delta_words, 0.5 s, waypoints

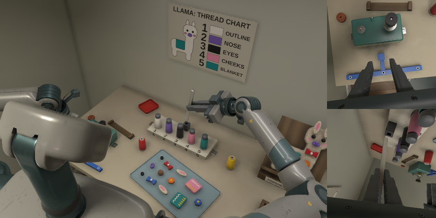R 106 737 868, -67 47 58, -55 21 -81, 11. L -349 821 781, 14 96 22, 85 0 -53, 41. Base. Camera 921, -1 65 76, 100 1 0

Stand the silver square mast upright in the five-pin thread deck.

R down 10 near 1 cw 1 close 11 L right 0 B500500500
